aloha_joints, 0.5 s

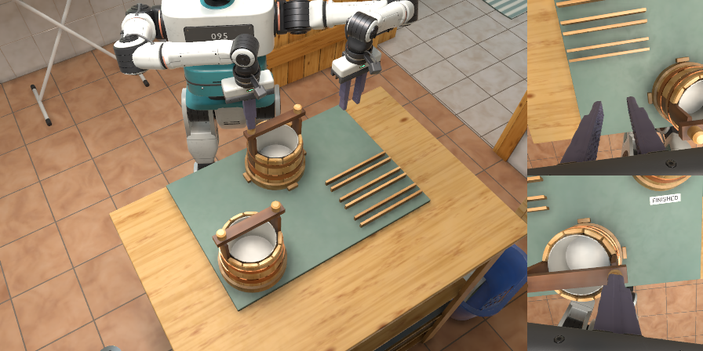R joints 111 -3 -84 75 -70 99 -113, 403 82 260, 0 1 -100, 23 -97 -1, 0. L joints 134 76 -105 115 -68 111 69, 340 370 265, 0 0 -100, 48 -88 0, 36. Torso joints 384. Base. Camera 1321 109 1282, -58 0 -81, 4 100 -2
[2.346, 1.334, -1.836, 2.003, -1.193, 1.937, 1.212, 0.28, 1.942, -0.047, -1.475, 1.313, -1.229, 1.728, -1.972, 0.00, 0.384, 0.000, 0.000, 0.000]

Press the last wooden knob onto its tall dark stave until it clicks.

[2.347, 1.333, -1.835, 2.001, -1.191, 1.939, 1.211, 0.28, 1.947, -0.050, -1.471, 1.307, -1.224, 1.738, -1.973, 0.25, 0.384, 0.000, 0.000, 0.000]
